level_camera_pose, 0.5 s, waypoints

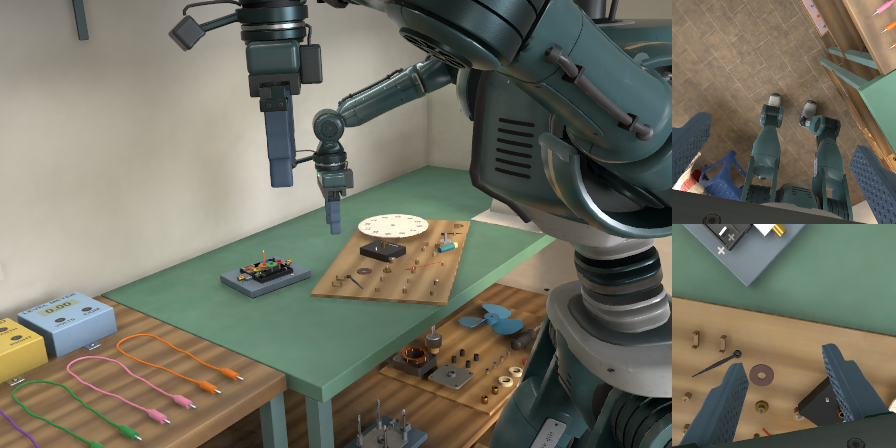R -31 464 1381, -1 100 0, -14 0 99, 60. L -63 161 695, 0 100 0, -3 0 100, 110. Base. Camera 571, -2 32 95, 100 5 0
R492616595499600500486500599060 L484540424500600500497500600110 B500500500

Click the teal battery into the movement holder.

R528616604500600499543501590060
